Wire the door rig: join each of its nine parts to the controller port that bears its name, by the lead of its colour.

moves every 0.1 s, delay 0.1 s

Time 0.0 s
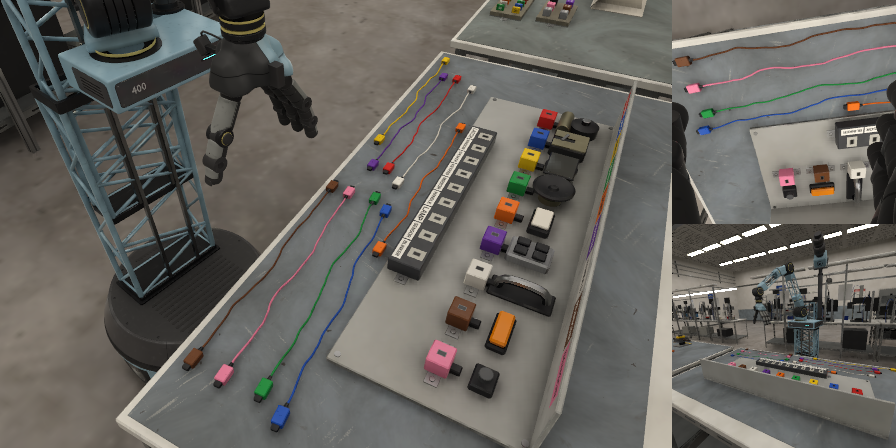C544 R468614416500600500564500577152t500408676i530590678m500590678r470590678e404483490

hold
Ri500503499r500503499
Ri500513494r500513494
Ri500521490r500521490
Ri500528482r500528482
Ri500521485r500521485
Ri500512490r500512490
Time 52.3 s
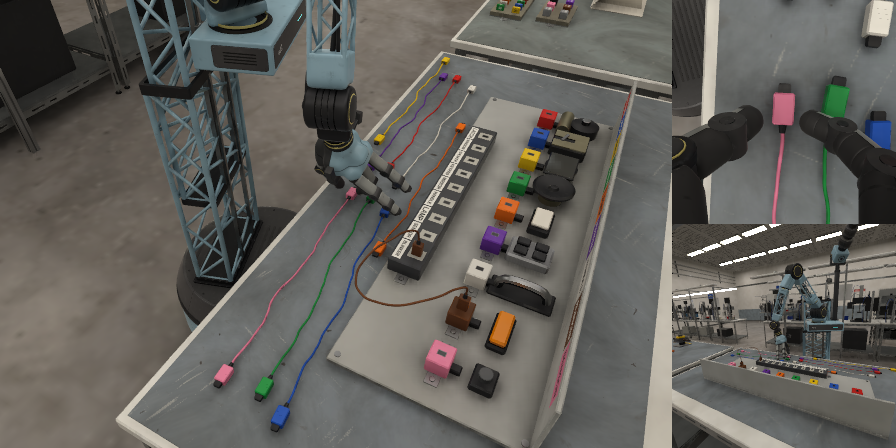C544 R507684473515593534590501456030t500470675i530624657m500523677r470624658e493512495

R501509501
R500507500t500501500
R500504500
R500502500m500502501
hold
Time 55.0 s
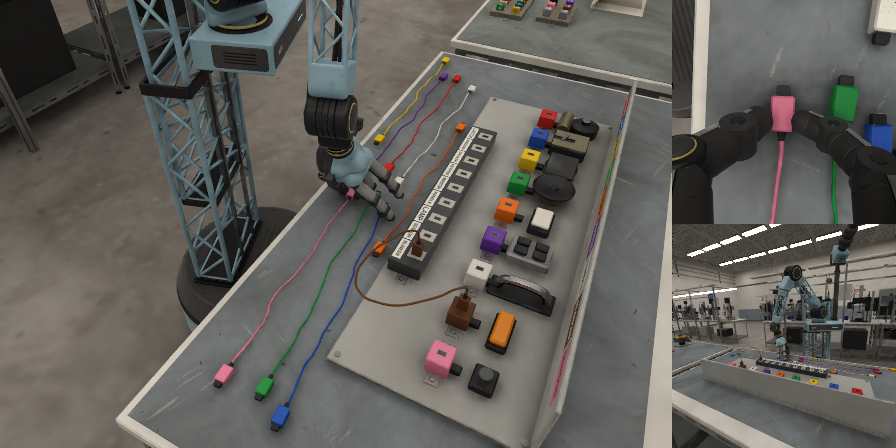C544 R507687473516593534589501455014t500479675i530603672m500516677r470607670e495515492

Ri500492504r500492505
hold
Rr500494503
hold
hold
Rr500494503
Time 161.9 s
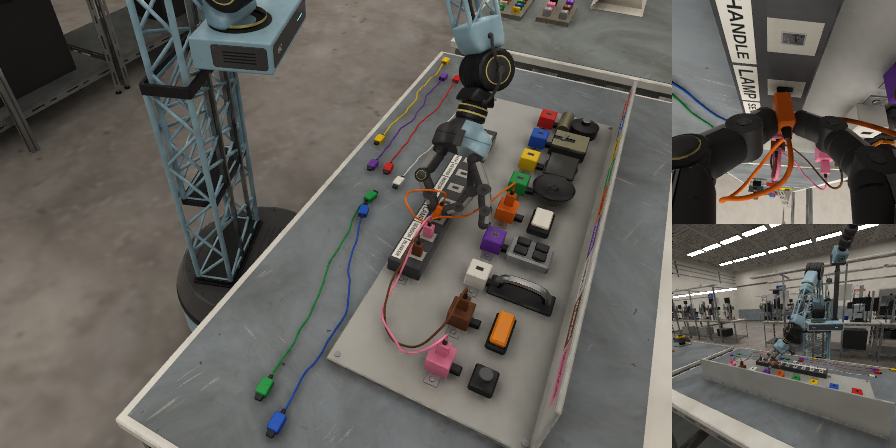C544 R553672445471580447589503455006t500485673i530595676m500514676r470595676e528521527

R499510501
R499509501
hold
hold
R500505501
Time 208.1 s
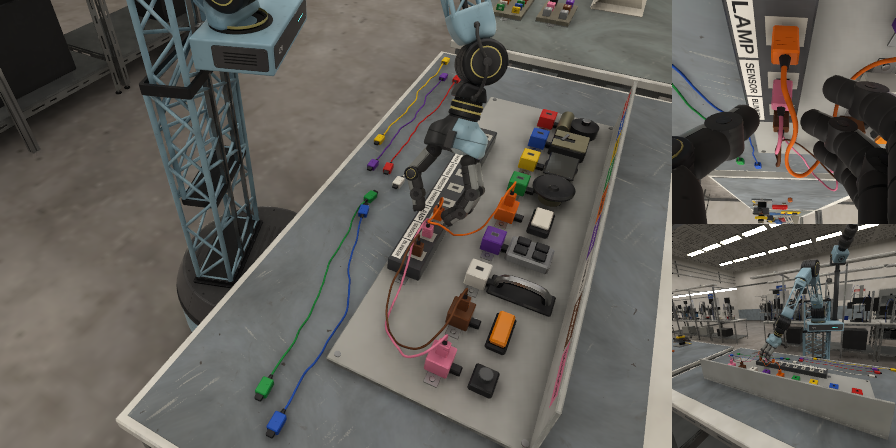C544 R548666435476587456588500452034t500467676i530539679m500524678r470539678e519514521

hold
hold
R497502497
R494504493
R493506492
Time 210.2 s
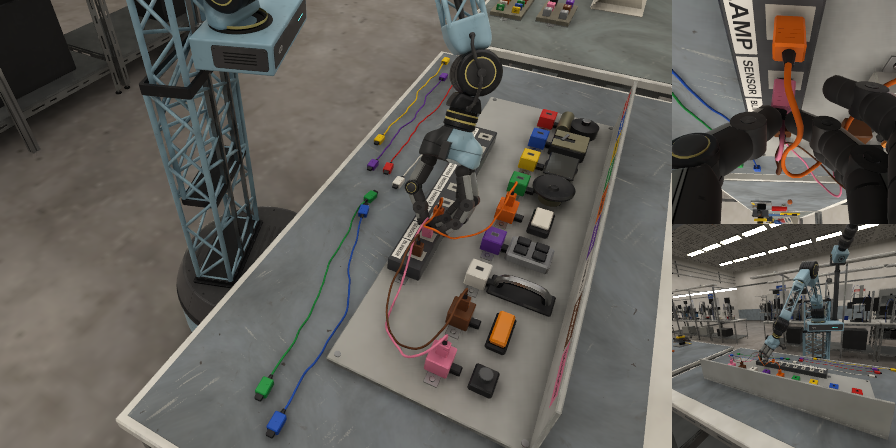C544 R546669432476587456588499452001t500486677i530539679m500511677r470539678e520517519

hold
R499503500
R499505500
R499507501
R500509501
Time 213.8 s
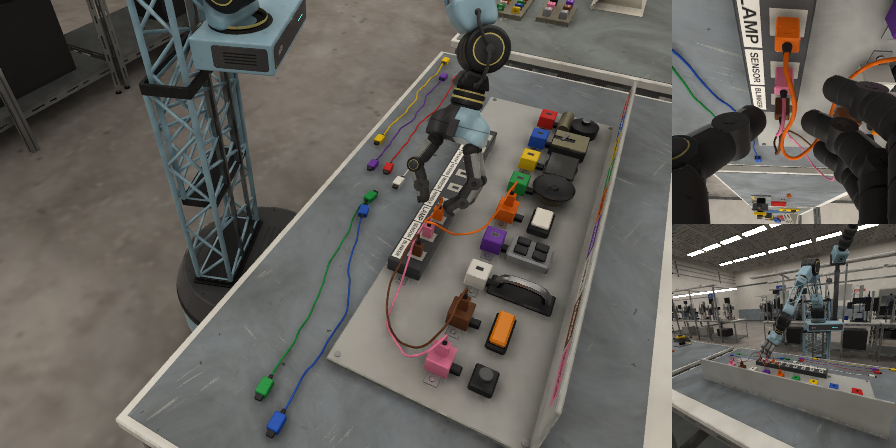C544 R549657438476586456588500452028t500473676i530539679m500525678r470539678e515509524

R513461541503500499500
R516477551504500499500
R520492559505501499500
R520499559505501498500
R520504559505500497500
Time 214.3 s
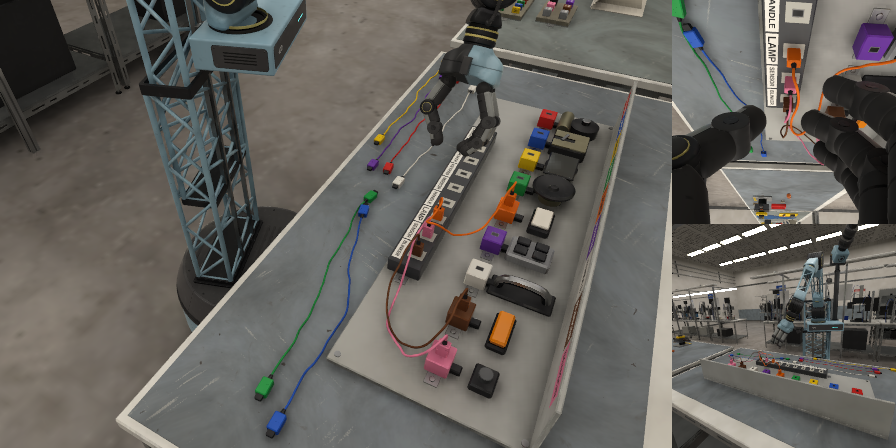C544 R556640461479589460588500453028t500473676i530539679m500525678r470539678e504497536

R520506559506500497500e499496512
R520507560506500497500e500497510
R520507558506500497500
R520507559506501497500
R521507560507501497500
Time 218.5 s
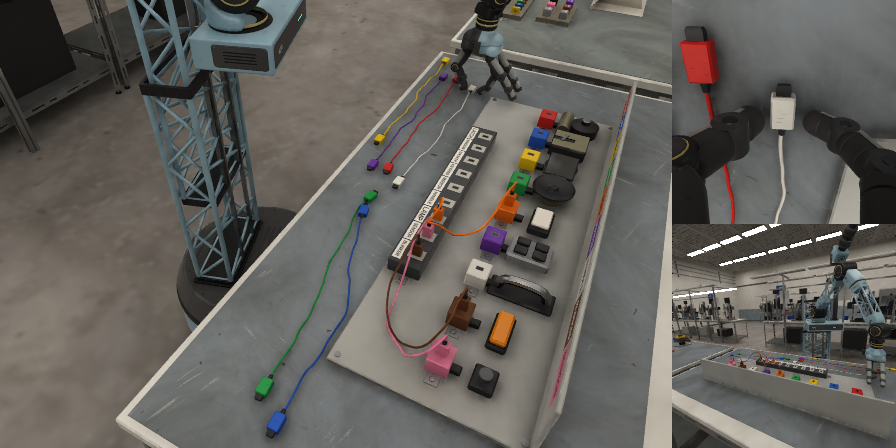C544 R601687597497600498587501451030t500472676i530625657m500526678r470624657e538524577

R500501500
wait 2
Rt500503500m500497500
Rt500504500m500496500
hold
Rt500504500m500496500
Rt500504500m500496500
Rt500504500m500496500
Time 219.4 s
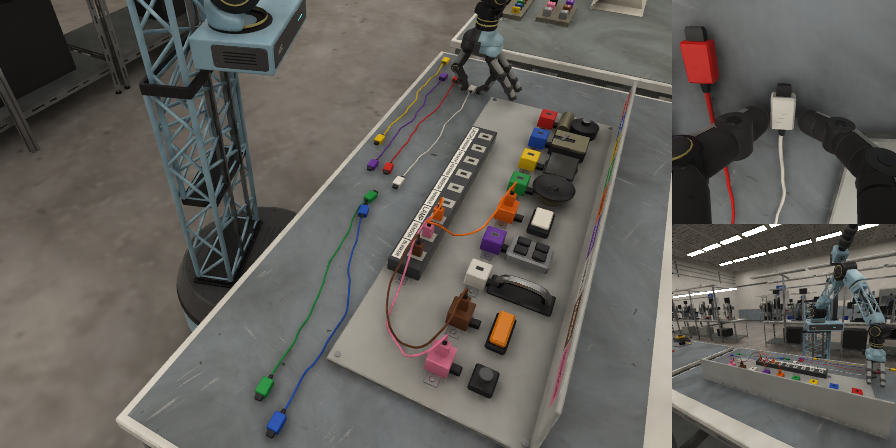C544 R601687597497600498587501451022t500476676i530625657m500521678r470624657e538525577

Rt500504500m500496500
Rt500504500m500496500
Rt500502499m500497499
Rt500506497i500497503m500490496r500495504
Rt500510496i500493506m500484493r500493506
Rt500511496i500493506m500483493r500492506
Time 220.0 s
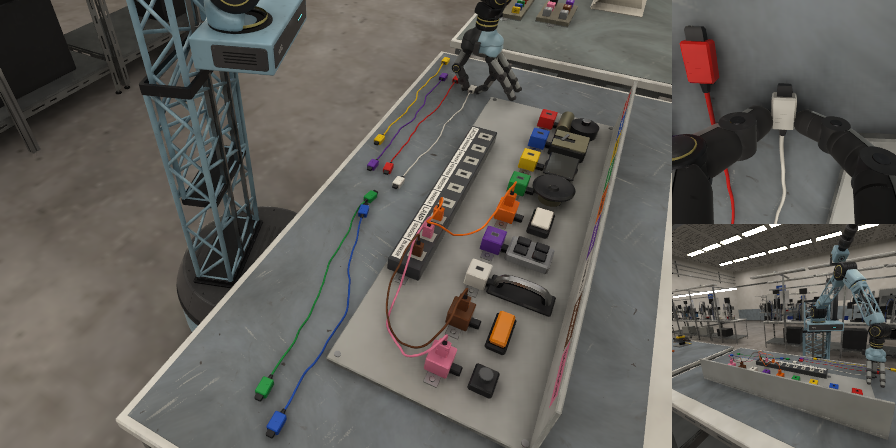C544 R601687597497600498587501451016t500479675i530624658m500518677r470622659e538525577

Rt500511496i500492506m500483493r500492506
Ri500492506r500492506
Ri500492506r500492505
Ri500492505r500492505
Ri500492505r500492505
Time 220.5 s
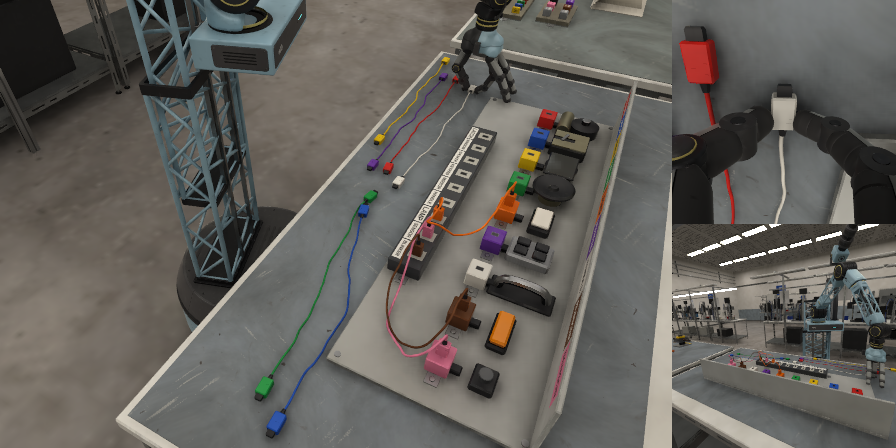C544 R601688597497600498587501451015t500479675i530612667m500517677r470610667e538525577

Ri500492505r500492505
Ri500492505r500492505
R500495500i500493504r500492505
R499485500i500496502r500492505
R498469500r500491504
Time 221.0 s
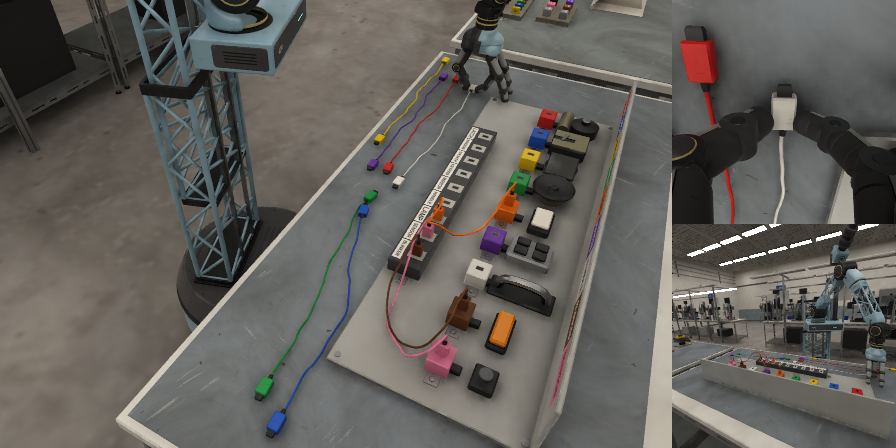C544 R601686597498600497587501451015t500479675i530600674m500517677r470603672e538524577

R496452500501500499500i500498500r500494503e475469489
R490443496501499497500e465460487
R480446488501499495500i500497501r500498501e457456486
R475460472501499494500i500497501
R477477454501499493500
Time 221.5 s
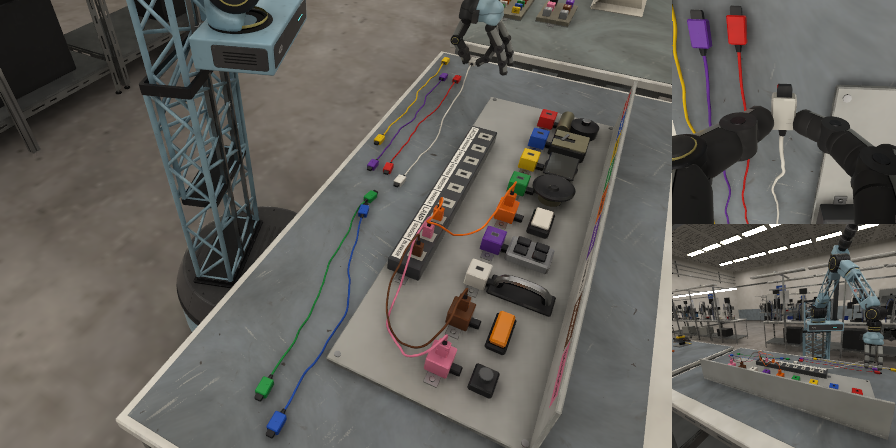C544 R596662594503600499588496452015t500479675i530597675m500517677r470595676e523508573

R483491439501499493500
R487498434502499493500
R488501434502499493500
R488504436501500494500
R489508437501500494500e491498468
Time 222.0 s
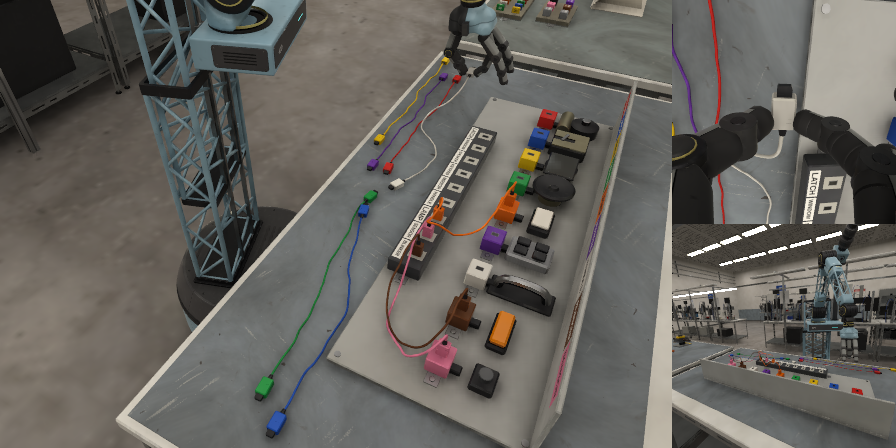C544 R589658567515599501588487453014t500479675i530595676m500517677r470594676e510497556

R490513438501500494500e496502471
R491518440500500495500e501507469
R491521446e505511465
R493520457e506513468
R496516471e505511477
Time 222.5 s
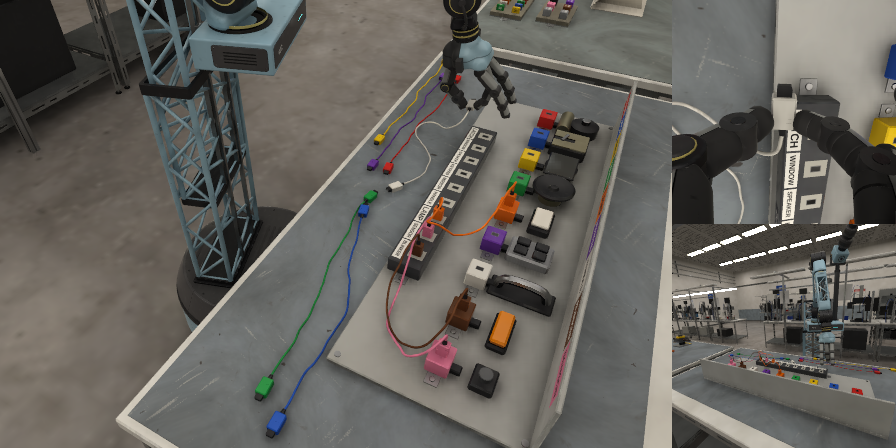C544 R584666536524597503586480453014t500479675i530595676m500517677r470594676e508499539

R498510484e504507487
R499504494e502503496
Re501500501
hold
hold
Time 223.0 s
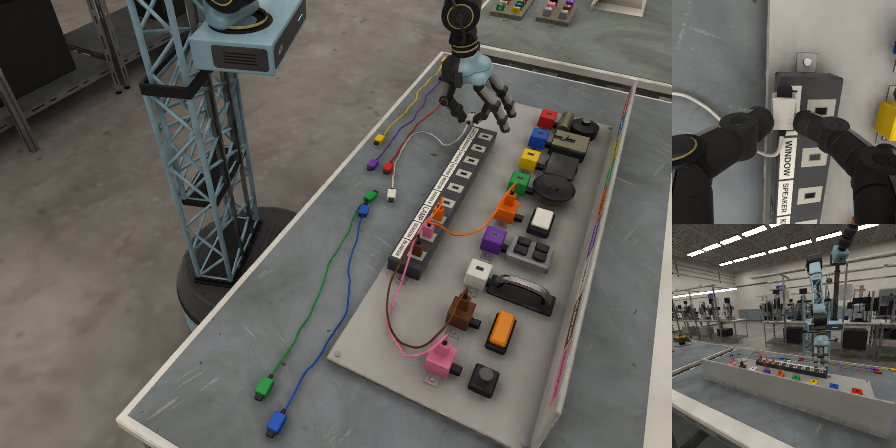C544 R583670528524597502586480453014t500479675i530595676m500517677r470594676e509502532

hold
R502502504
R504505507501501500500
R506509509
R506510508
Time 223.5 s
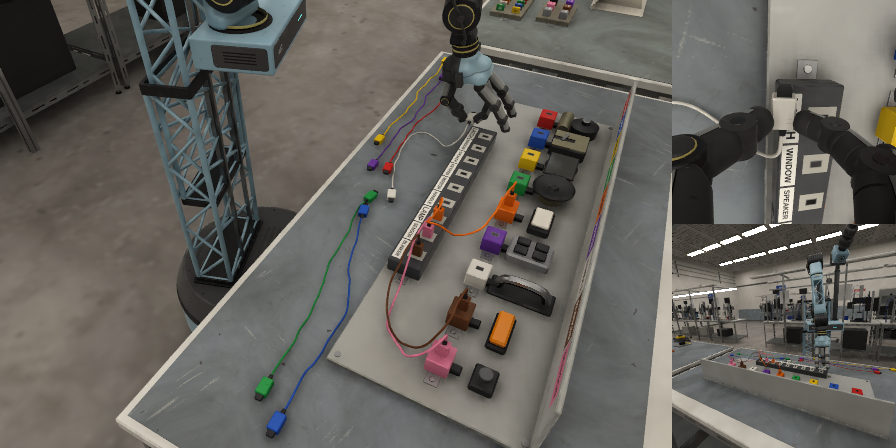C544 R584671529524597503586480453014t500479675i530595676m500517677r470594676e511503533

R504509505
R502507502
R501505499500500499500
R501504499
R500504500503499498500
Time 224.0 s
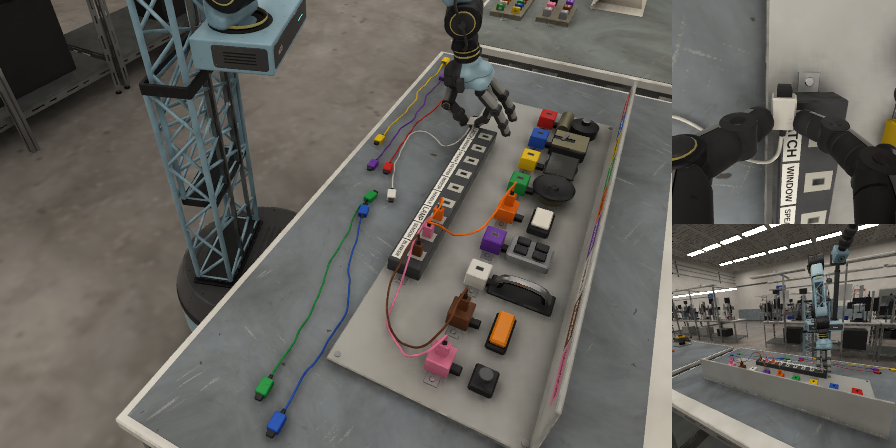C544 R586676531524597503586480452014t500479675i530595676m500517677r470594676e515506533

R500503500506499497500e491506466
R499502498508498496500
R499502498509498495500e484511452
R499503499509498495500
R499504499509498495500
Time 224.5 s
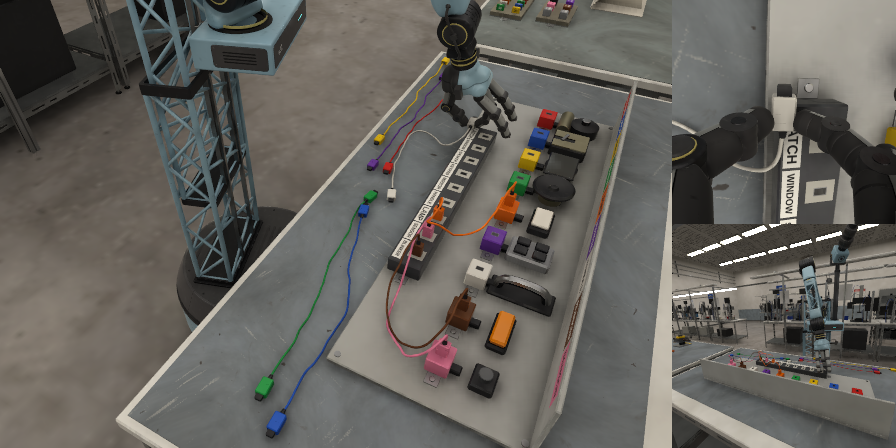C544 R586676531530594514586480452014t500480675i530595676m500517677r470594676e510508518

R500504499510498495500
R500503498510498495500
R499503498511498494500
R499504499512497494500
R499504498512497493500e469539441
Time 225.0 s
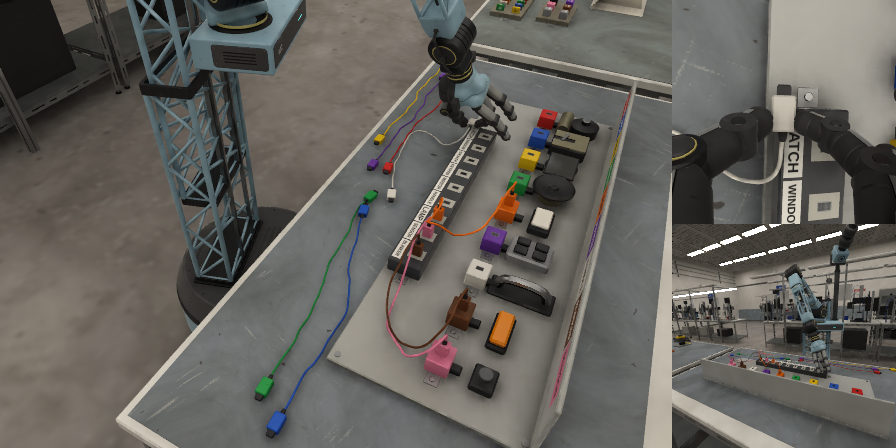C544 R586677531537588530586480452014t500480675i530595676m500517677r470594676e500518493

R500505498514497493500e466546440
R500506499515497492500e462556438
R500507498517496491500e460565439
R500508499517496490500e461569446
R501508500518496491500e464569454
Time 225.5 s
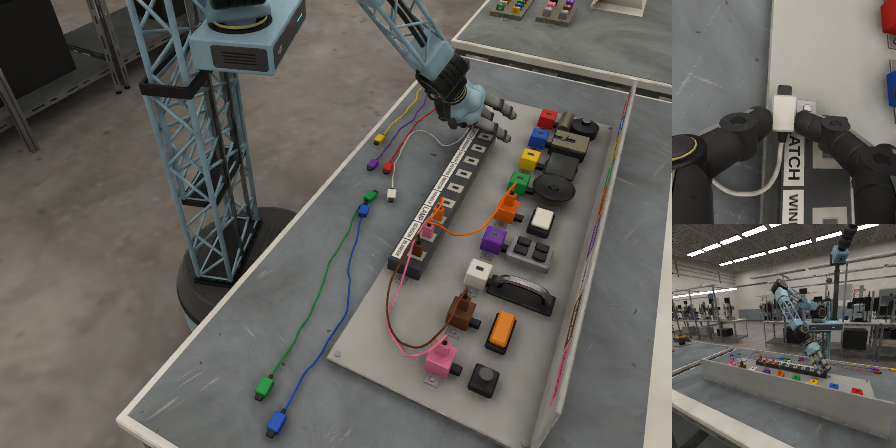C544 R585677530545575549586480453014t500480675i530595676m500517676r470594676e482540464

R501509500518496491500e467572461
R501509500518496491500e472570469
R501510500518496491500e477569476
R502509500513497493500
R501507501507499497500
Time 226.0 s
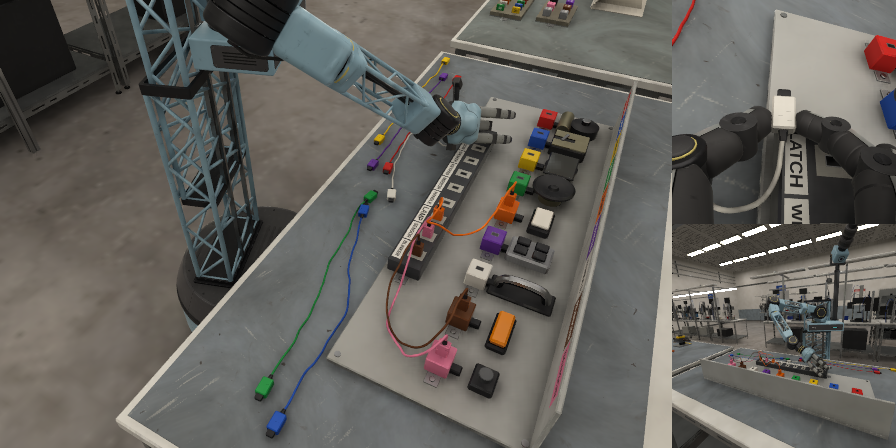C544 R586678530551545573586480453014t500480675i530595676m500517676r470594676e466573447

hold
hold
R501495502t500514495i500502499m500478492r500502499
R500482502t500526488i500504498m500462480r500505498
R500461502t500535480i500503499m500450466r500504498
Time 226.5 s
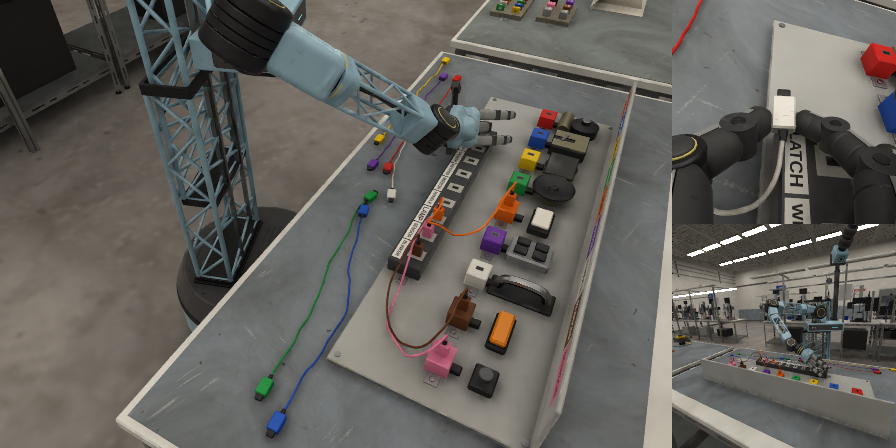C544 R586677530552542574585480452014t500479675i530595676m500517677r470595676e463579445

R498447497t500536480i500501500m500450465r500501500
R497451478500499501500i500498501m500450465r500498501
R494464457498499502500m500449465r500497501
R492475442490500504500e483457513
R491481440482500507500e484453517
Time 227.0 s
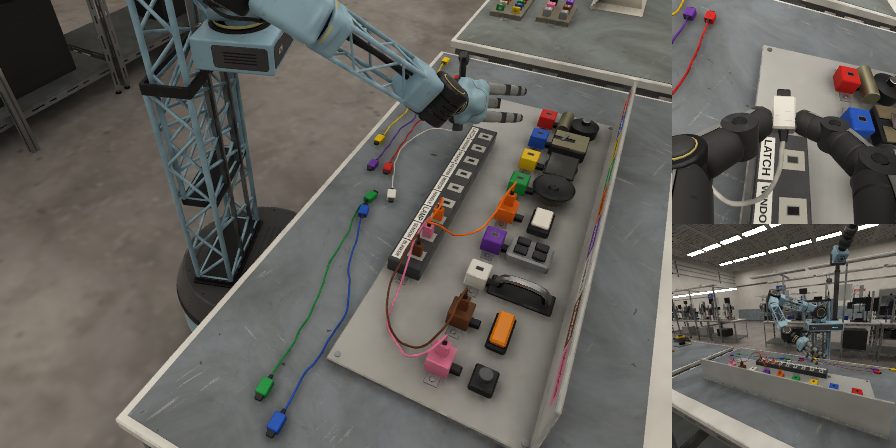C544 R584656519550546573586481453012t500481674i530596675m500516676r470596676e458558449

R491485441476500509500e490450522
R492487440473501510500e496449526
R491488439472501512500e501452527
R491488440473502513500e508456529
R492489443474503513500e518455535
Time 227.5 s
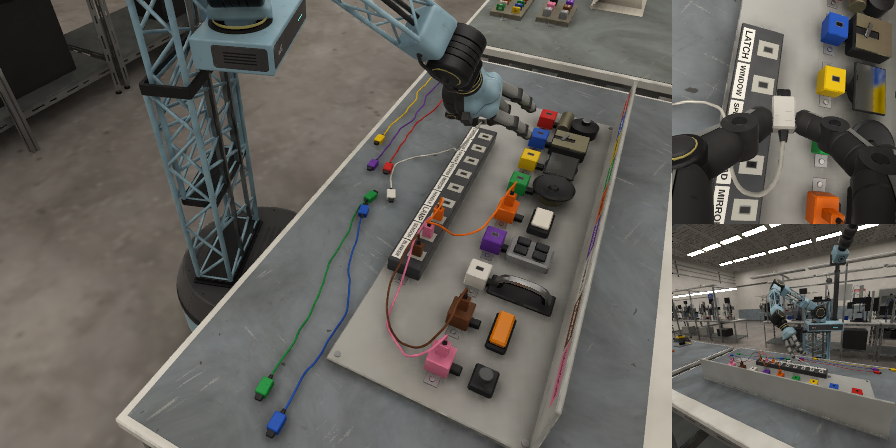C544 R579649488540579546589477461012t500481674i530596676m500516676r470595676e453534460

R493490446475503513500e528453541
R493490446475503514500e537455545
R493490444475504516500e543462546
R494490443475505517500e545472544
R494491444475506516500e545482538
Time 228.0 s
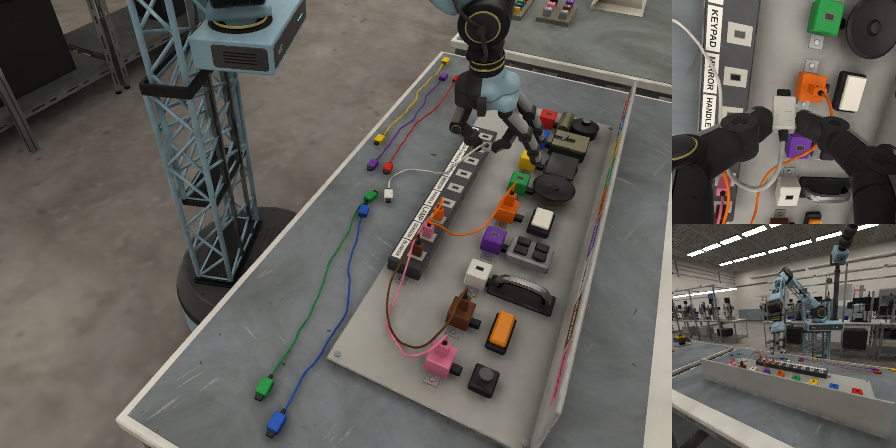C544 R575645461523597511592482464012t500481674i530596676m500516676r470595676e466514478

R494492445475506516500e545491531
R494494444476507517500e547500525
R494498443477507518500e549511517
R493504441478507517500e548521509
R493516444481505515500e543529499
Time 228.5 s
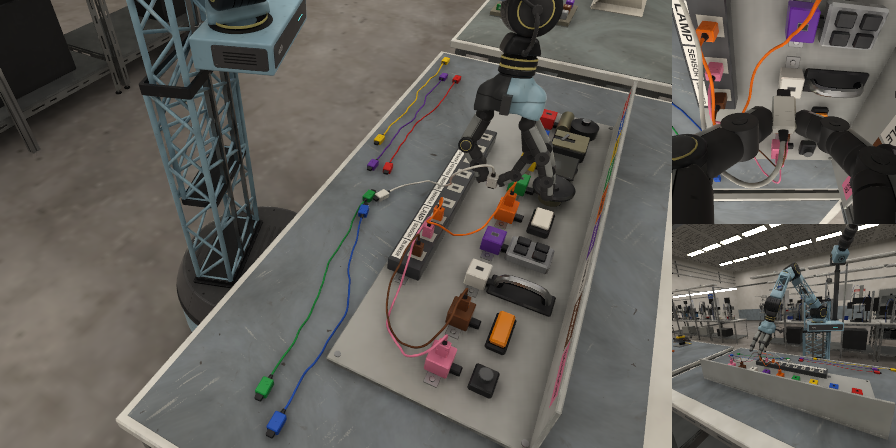C544 R570642429490594468590495457012t500481674i530596676m500516676r470595676e487511491

R494535454487503510500
R496551469493501506500
R497556483
R499549493e517528488
R500536498e511520491
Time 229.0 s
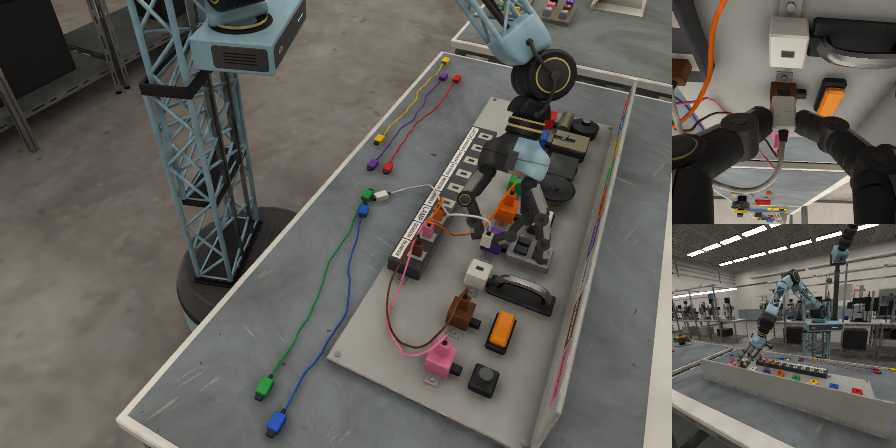C544 R568661411477586455589500454012t500481674i530596676m500516676r470595676e504528487

R500522500
R500510501
hold
hold
hold
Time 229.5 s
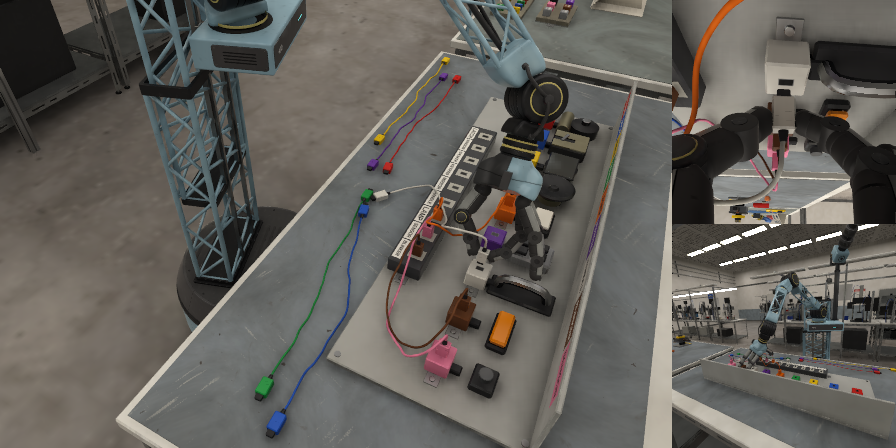C544 R568669410477586455589499454012t500481674i530596676m500516676r470595676e507533484

R500501500498500500500
R501503501496500501500
R501504501495500501500
R501504501495500501500
R501502501496500501500
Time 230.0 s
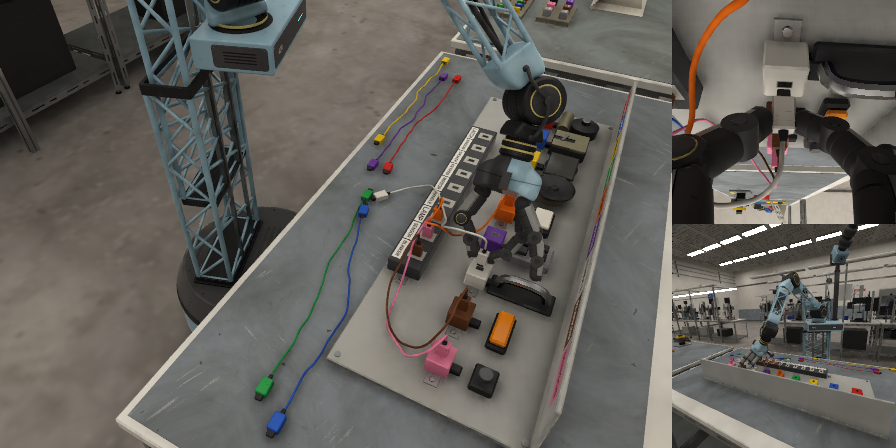C544 R568670410477584451589498454012t500481674i530596676m500516676r470595676e509534486

R500502501497500501500
R500503500
R500504500
R500504500
R500504500
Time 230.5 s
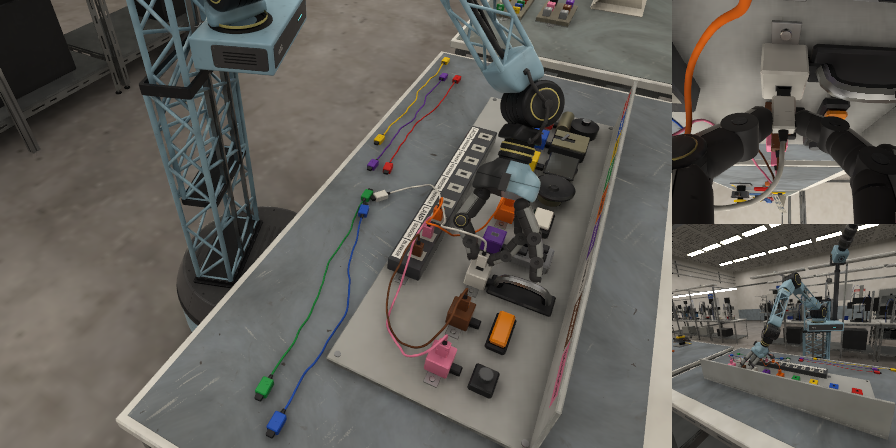C544 R568672410476581447589497454012t500481674i530596676m500516676r470595676e512535488

R499504500
R499504500
hold
hold
Rt500534482i500499501m500449464r500499501
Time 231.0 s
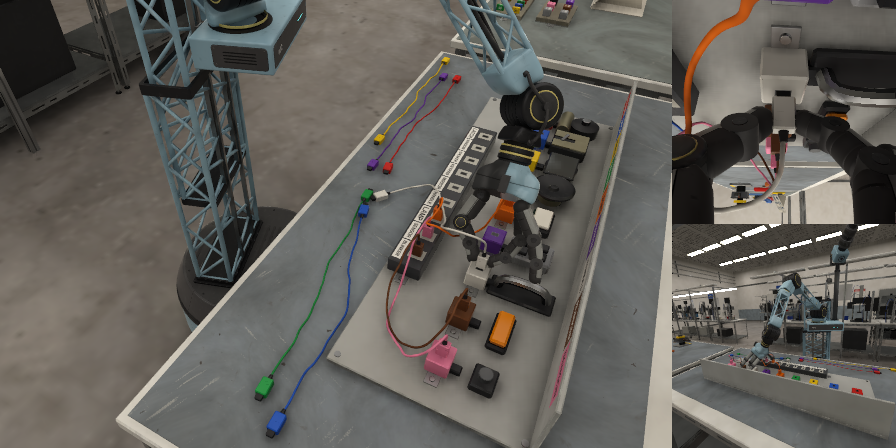C544 R568673410476581447589497454012t500481674i530596676m500516676r470595676e513535488

hold
R499503500
R499505500
R499508499
R499510499
R499511499
R500512500
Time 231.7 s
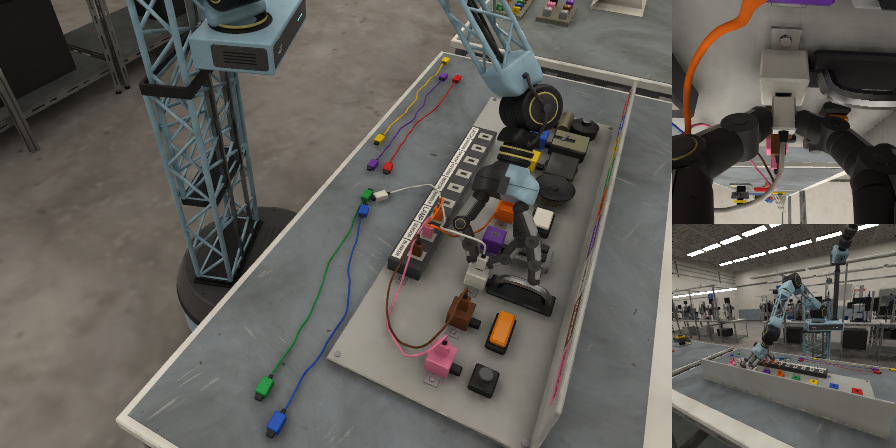C544 R568674410476581447589497454012t500481674i530595676m500516676r470594677e513536488

R500513499t500535481m500450466
hold
hold
R500506499
R500503500
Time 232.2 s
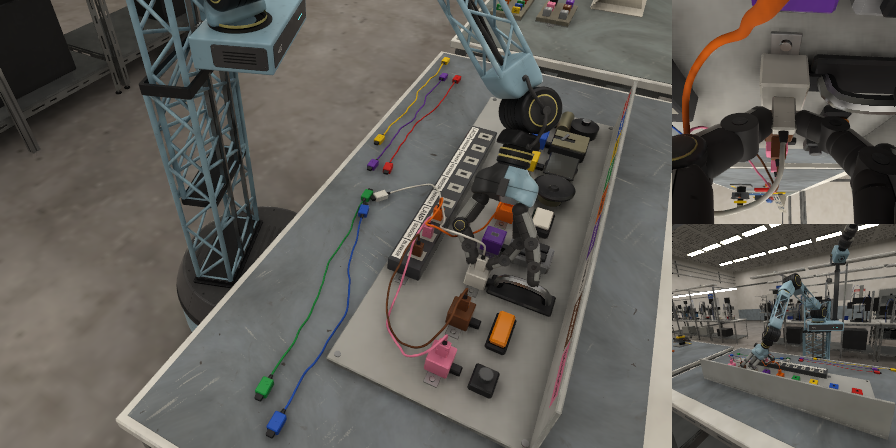C544 R568675410476581447589497454012t500481674i530595676m500516676r470594677e514537488

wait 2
Rt500527487m500460477
Rt500510496m500485494
Rt500499500m500499500
Rm500500501
Rt500499500m500500499
Rm500500499
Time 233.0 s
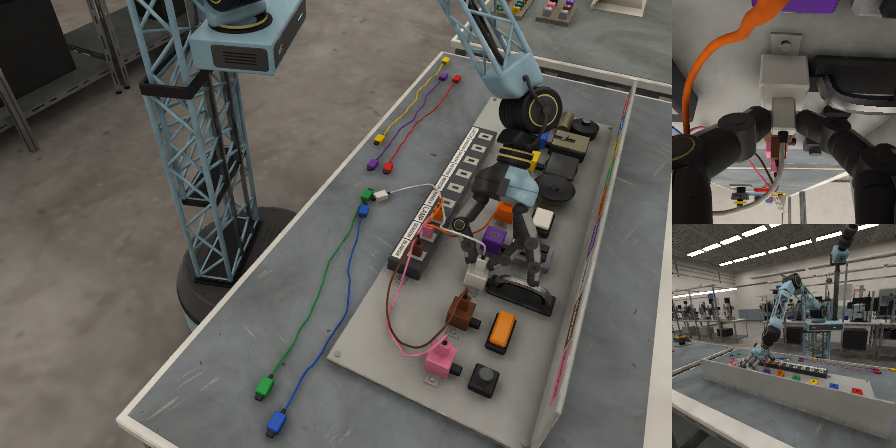C544 R568675410476581447589497454017t500478675i530595676m500519677r470594677e514537488

Rt500498500m500502499
Rt500493500i500510495m500507500r500510495
Rt500491501i500517491m500509501r500517491
Rt500493501i500519489m500507502r500521487
Rt500497501i500516489r500519487
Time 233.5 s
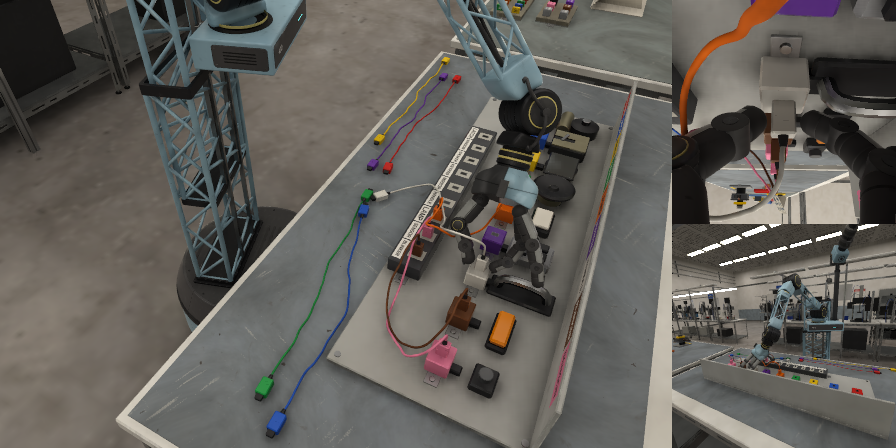C544 R568676410476581447589497454027t500473675i530603673m500524676r470602673e514537488

Ri500512491m500501501r500514489
Ri500511491r500510492
hold
hold
R501490503t500501500m500497500e495494500
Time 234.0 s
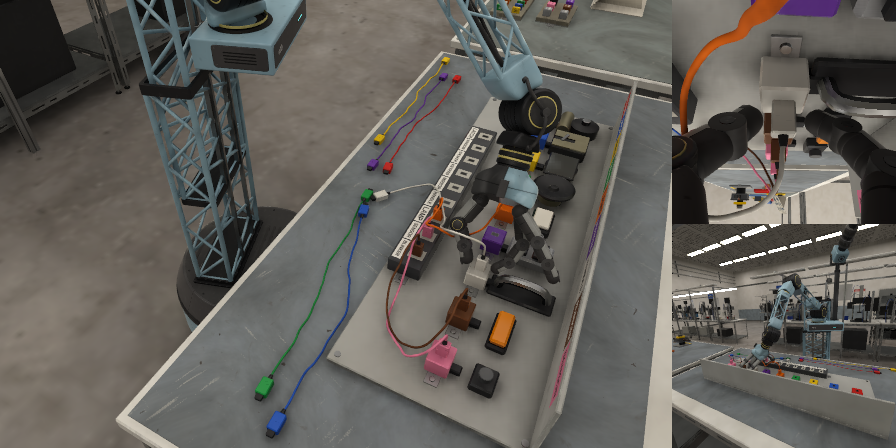C544 R568676410476581447589497454034t500470676i530622659m500528678r470623658e514537488

R503477506t500508498i500497502m500488496r500497503
R505460510t500502500i500501499m500497499r500501499
R508448514502498501500m500502500
R509442517505491504500t500498501m500506502e478467512
R507442518509485508500e473469507
